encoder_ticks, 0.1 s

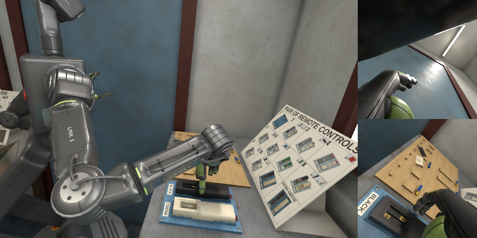R joints -15 60 33 98 91 -86 -56, 349 -479 51, 0 -4 -100, 64 77 -3, 57, tips 15 11 124, 24 83 125, 7 83 126, -10 41 64, -22 39 59. L joints -45 16 -17 138 6 66 -5, 218 147 264, 84 -24 49, 44 -24 -86, 96, tips 15 12 123, 21 -106 124, 4 -106 125, -13 -107 122, -28 -104 102. Torso joints 362. Base. Camera -18 -821 435, 56 76 -33, 81 -58 8
1877,2731,2418,3165,3084,1064,1414,57,15,11,124,24,83,125,7,83,126,-10,41,64,-22,39,59,1538,2226,1852,3622,2116,2796,1994,96,15,12,123,21,-106,124,4,-106,125,-13,-107,122,-28,-104,102,362,0,0,2048

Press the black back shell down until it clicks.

1879,2737,2424,3166,3089,1057,1420,58,15,11,125,24,83,125,7,84,126,-10,41,65,-21,39,60,1539,2226,1852,3622,2116,2796,1994,96,15,12,123,21,-106,124,4,-106,125,-13,-107,122,-28,-104,102,362,0,0,2048
